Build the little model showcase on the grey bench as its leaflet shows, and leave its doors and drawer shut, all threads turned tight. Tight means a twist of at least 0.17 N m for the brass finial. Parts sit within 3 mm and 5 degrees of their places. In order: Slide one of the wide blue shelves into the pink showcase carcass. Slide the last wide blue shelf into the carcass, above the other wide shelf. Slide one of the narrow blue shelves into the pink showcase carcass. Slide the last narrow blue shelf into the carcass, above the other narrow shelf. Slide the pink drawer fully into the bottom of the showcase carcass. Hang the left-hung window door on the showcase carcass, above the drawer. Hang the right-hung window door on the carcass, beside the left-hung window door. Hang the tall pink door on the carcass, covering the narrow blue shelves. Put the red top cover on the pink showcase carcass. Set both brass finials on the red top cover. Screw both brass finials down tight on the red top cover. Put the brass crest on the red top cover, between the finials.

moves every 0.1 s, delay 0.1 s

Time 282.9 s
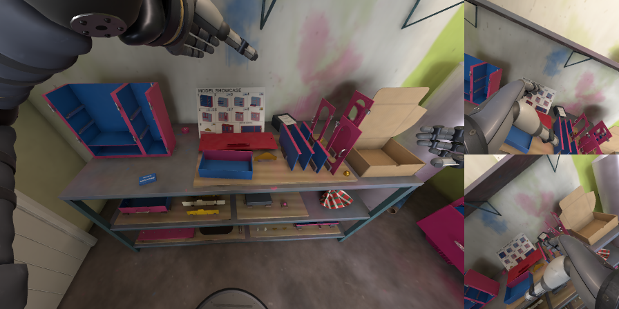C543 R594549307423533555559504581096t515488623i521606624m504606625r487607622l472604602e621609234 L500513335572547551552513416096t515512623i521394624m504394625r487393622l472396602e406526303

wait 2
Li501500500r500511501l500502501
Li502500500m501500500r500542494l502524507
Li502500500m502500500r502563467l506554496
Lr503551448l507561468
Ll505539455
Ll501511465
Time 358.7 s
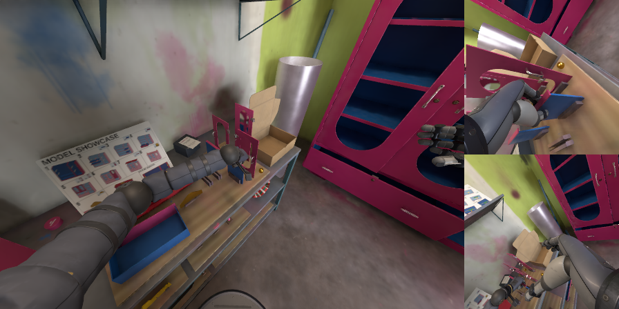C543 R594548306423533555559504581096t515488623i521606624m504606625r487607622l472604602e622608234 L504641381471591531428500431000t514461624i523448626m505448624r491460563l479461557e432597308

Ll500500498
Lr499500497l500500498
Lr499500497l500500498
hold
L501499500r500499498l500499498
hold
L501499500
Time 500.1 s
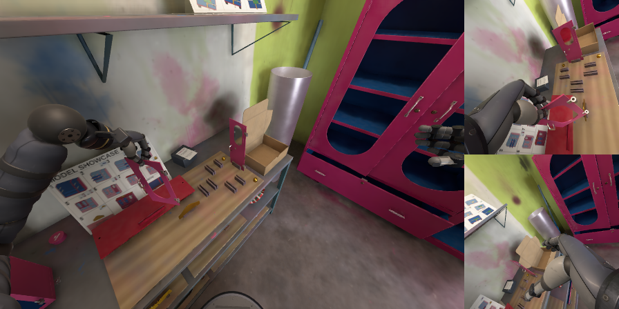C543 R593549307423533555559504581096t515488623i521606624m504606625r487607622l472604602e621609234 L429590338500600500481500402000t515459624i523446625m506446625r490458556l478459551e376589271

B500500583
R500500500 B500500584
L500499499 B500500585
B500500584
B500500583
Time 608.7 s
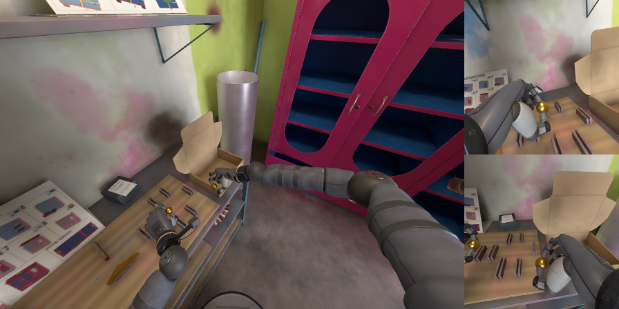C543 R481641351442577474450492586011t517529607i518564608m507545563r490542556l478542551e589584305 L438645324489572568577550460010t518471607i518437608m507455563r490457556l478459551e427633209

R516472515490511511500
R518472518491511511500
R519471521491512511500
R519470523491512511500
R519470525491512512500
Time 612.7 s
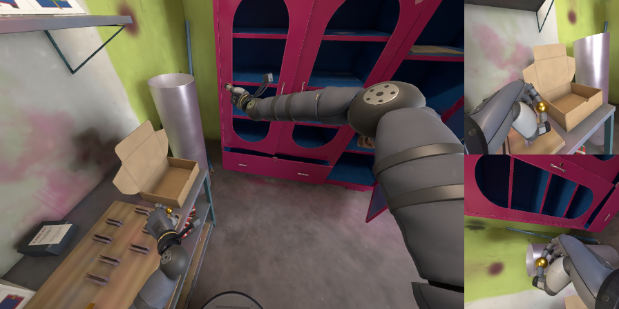C543 R495561419421477557542548577011t518529607i518564608m507545563r490543556l478542551e565535313 L438645324489572568577550460010t518471607i518437608m507455563r490457556l478459551e427634209

B500500453
R497499499 B500500466
L498500498 B500500480
B499500493
R497500500 B495500500
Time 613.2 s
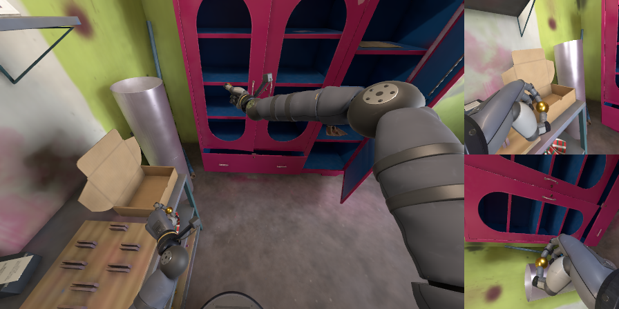C543 R495561419421477557542548577011t518529607i518564608m507545563r490543556l478542551e564535313 L438645324488572568577550460010t518471607i518437608m507455563r490457556l478459551e427634209

B489500502
B483500502
L500498497 B476500501
B470500500
B464500500
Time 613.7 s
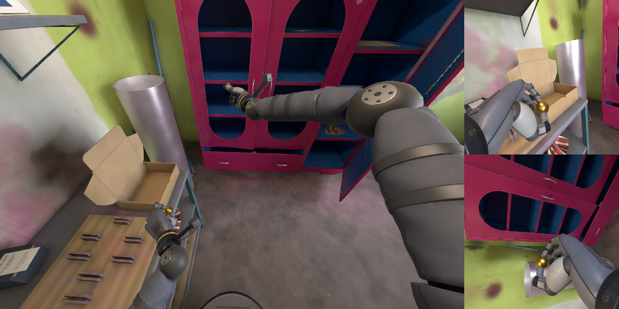C543 R494561419421477557542548577011t518529607i518564608m507545563r490543556l478542551e564535312 L438646324489572568577550460010t518471607i518437608m507455563r490457556l478459551e427633209

B459500501
B453500501
B448500501
B444500501
B441500501
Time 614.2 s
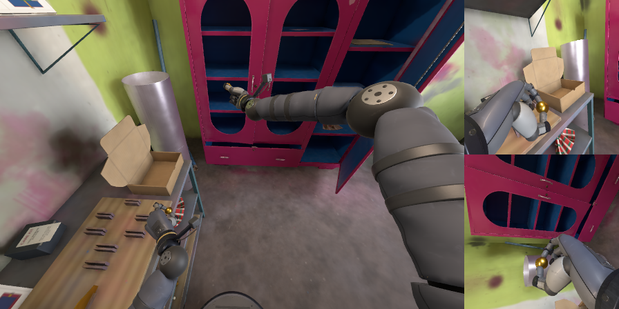C543 R494561419421477557542548577011t518529607i518564608m507545563r490543556l478542551e564535312 L438646324489572568577550460010t518471607i518437608m507455563r490457556l478459551e427633209

B437500501
B433500501
B431500501
B430500501
B428500501
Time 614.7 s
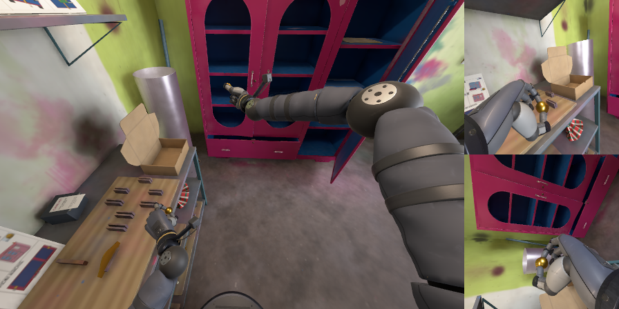C543 R494561419421477557542548577011t518529607i518564608m507545563r490543556l478542551e564535313 L438645324489572568577550460010t518471607i518437608m507455563r490457556l478459551e427633209

B427500502
B427500502
B427500501
B428500501
B430500501
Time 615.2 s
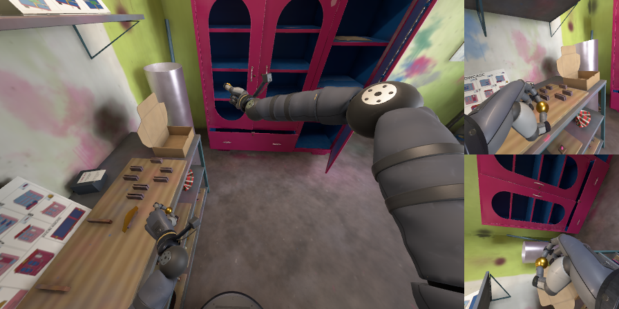C543 R494561419421477557542548577011t518529607i518564608m507545563r490543556l478542551e564535313 L438645324489572568577550460010t518471607i518437608m507455563r490457556l478459551e427633209

B433500501
B435500501
B438500501
B442500501
B446500501
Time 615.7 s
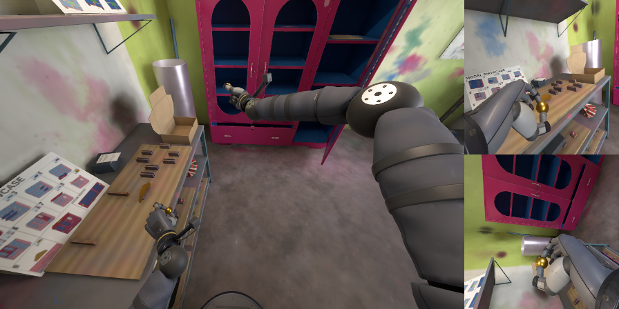C543 R494561419421477557542548577011t518529607i518564608m507545563r490543556l478542551e564535313 L438645324489572569577550460010t518471607i518437608m507455563r490457556l478459551e427634209

B450500501
B455500501
B461500501
B467500501
B473500500
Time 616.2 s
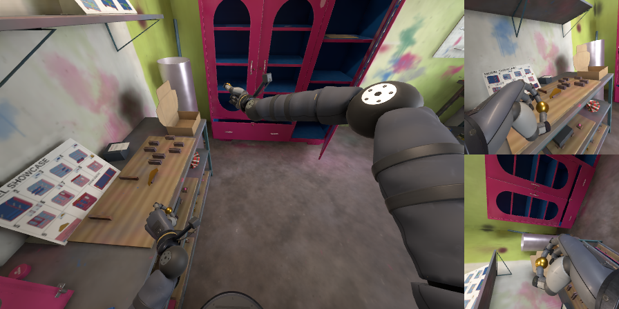C543 R494561419421477557542548577011t518529607i518564608m507545563r490543556l478542551e564535315 L438645324489572569577550460010t518471607i518437608m507455563r490457556l478459551e427634212

B479500500
B485500500
B492500500
Lt501494498 B497500501
Rt499507496 B500500505
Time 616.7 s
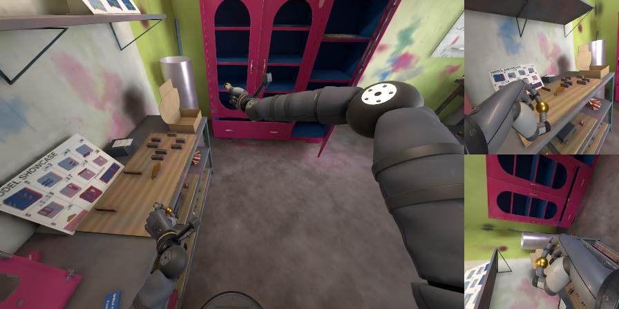C543 R494561419421477557542548577011t518529607i518564608m507545563r490543556l478542551e564535313 L438645324489572569577550460010t518471607i518437608m507455563r490457556l478459551e427634210

B500500511
B500500519
B500500526
R498498498 B500500533
L499500499500499500500 B500500539
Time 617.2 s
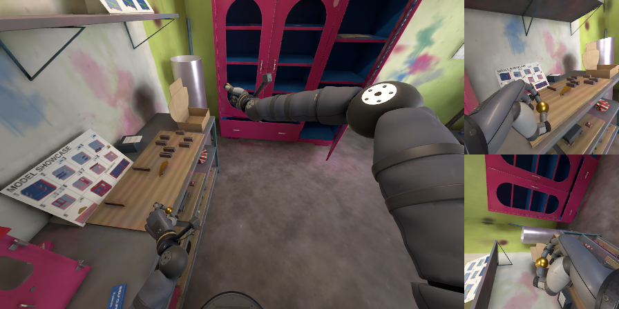C543 R494561419421477557542548577011t517529607i518564608m507545563r490543556l478542551e564535313 L438645324489572568577550460010t518471607i518437608m507455563r490457556l478459551e427634209

R498500500 B500500545
B500500550
B500500556
L499499499 B500500561
B500500566
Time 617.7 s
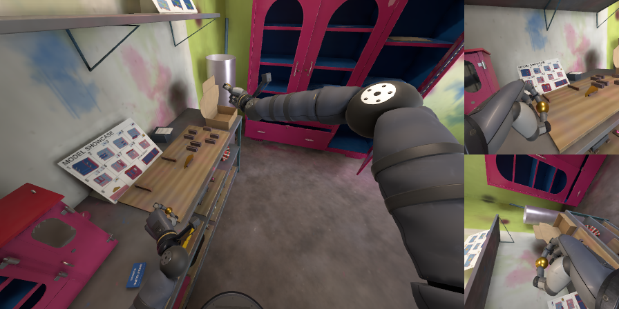C543 R494561419421477557542548577011t517529607i518564608m507545563r490543556l478542551e564535313 L438645324488572568577550461010t518471607i518437608m507455563r490457556l478459551e427634209

R499500500 B500500570
R499500500 B500500574
B500500576
B500500579
B500500581
